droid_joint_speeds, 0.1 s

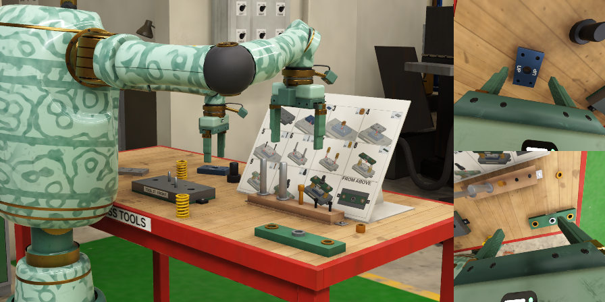R joints 90 70 -76 107 133 -122 64, 438 -379 194, -1 0 -100, 26 -97 -1, 110. L joints 79 34 -82 80 109 -104 26, 543 209 53, -1 0 -100, -79 -62 1, 84. Torso joints 350. Base. Camera -397 -1616 439, 47 87 -18, 88 -47 0

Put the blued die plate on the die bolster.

[0.00, 0.00, 0.00, -0.01, 0.00, 0.00, -0.01, 0.00, 0.00, -0.01, 0.00, -0.01, 0.00, 0.00, 0.00, 0.24, 0.000, 0.000, 0.000, 0.00]
